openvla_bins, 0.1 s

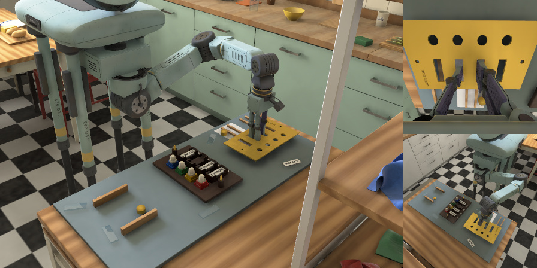R 196 -7 1368, -1 85 52, -71 36 -60, 28. Base. Camera 770, 1 -85 -53

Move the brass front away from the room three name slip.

126 128 131 128 128 129 1 128 128 128
